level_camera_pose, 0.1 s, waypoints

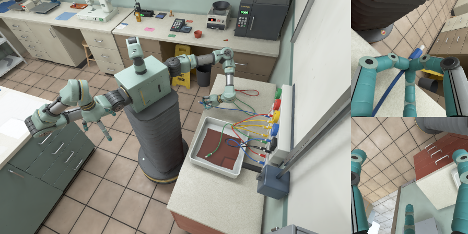R -397 691 494, 0 100 0, 100 0 8, 142, tips 0 -82 147, 71 41 147, -71 41 147. L 131 1073 937, -66 67 36, -58 -75 32, 1, tips 0 7 132, 9 -4 133, -8 -4 133. Base. Camera 1132, -6 79 61, 100 8 0
R401673373500600500600500508142t500500500i500500500m500500500 L533768484434567536442425532001t500500500i500500500m500500500 B500500500

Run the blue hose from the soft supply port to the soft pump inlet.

R401673374500600501600500508142 L532767484433564537444423531000t500497498i494502496m506502496
